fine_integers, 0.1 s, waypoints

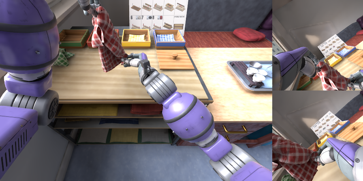R 604 51 145, 45 86 -24, 89 -46 2, 0, tips 15 48 123, 21 55 127, 2 49 124, -13 47 122. L 582 118 320, 43 -8 -90, -89 10 -43, 0, tips 15 -48 120, 23 -58 126, 5 -56 124, -13 -51 122. Base. Head 0 50. Camera 197 0 435, 64 0 -77, 0 -100 0
60362,5101,14454,-17677,-10967,-13979,0,1487,4827,12339,2110,5525,12653,185,4917,12398,-1289,4693,12166,58207,11799,31957,-18712,21132,-5130,0,1464,-4774,12022,2252,-5764,12568,469,-5551,12415,-1277,-5058,12180,0,0,0,16,8723

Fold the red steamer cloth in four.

59972,3243,17040,-17963,-12283,-12781,0,2113,8519,10007,1914,2758,11277,492,4049,11870,-1287,4767,12164,58097,12096,31770,-19017,21151,-5237,0,2071,-7589,10251,1972,-3379,11338,471,-4451,11913,-1277,-5051,12181,-34,-6,2,-108,8742
